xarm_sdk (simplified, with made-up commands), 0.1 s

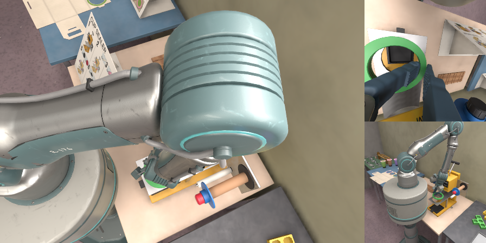R 300 -91 965, 13 36 -92, 35 86 38, 14. Base. Camera 207 -269 1763, 27 26 -93, 80 -59 7
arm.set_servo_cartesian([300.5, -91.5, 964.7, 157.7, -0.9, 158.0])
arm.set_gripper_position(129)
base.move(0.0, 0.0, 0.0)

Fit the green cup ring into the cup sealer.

arm.set_servo_cartesian([304.9, -82.4, 951.1, 158.1, -0.9, 157.8])
arm.set_gripper_position(73)
base.move(0.1, 0.0, 0.0)
